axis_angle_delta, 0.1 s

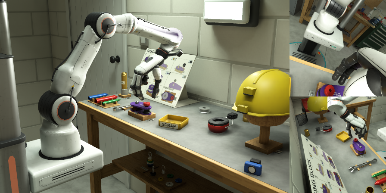R 538 28 116, 0 0 -100, -93 36 0, 41, tips 21 35 176, 33 98 178, 9 98 178, -14 57 94, -30 55 85. Base. Camera -511 -1127 533, 64 72 -26, 74 -67 -1

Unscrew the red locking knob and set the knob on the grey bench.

position: -0.1 0.1 -1.2; rotation: 0.73 -0.29 0.62 0.1; gripper: 4.2; thumb: 0.0 0.0 0.0; index: 0.1 0.0 0.0; middle: 0.0 0.0 0.0; ring: 0.0 0.0 0.1; little: 0.0 0.0 0.1
base: 0.0 0.0 0.0
